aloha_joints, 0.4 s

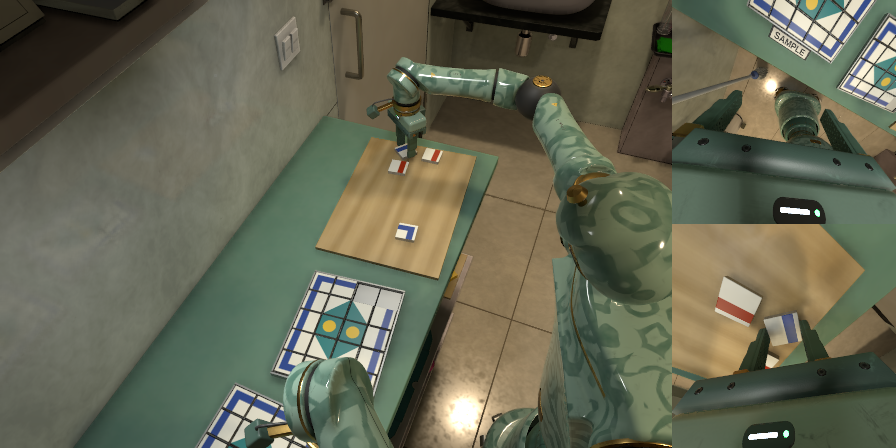R joints 114 81 -99 75 -124 110 -77, 470 -607 879, -1 0 -100, 57 -82 0, 43. L joints 151 48 -111 102 163 -121 93, 476 250 1087, 1 0 -100, 1 -100 0, 110. Torso joints 203. Base. Camera 391 454 1801, 17 -64 -75, -98 -18 -8
[2.635, 0.836, -1.935, 1.785, 2.850, -2.113, 1.626, 1.00, 1.985, 1.411, -1.736, 1.302, -2.168, 1.919, -1.343, 0.39, 0.203, 0.000, 0.000, 0.000]

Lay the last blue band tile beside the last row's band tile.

[2.635, 0.837, -1.935, 1.785, 2.850, -2.114, 1.626, 1.00, 2.024, 1.410, -1.720, 1.344, -2.214, 1.998, -1.324, 0.35, 0.203, 0.000, 0.000, 0.000]
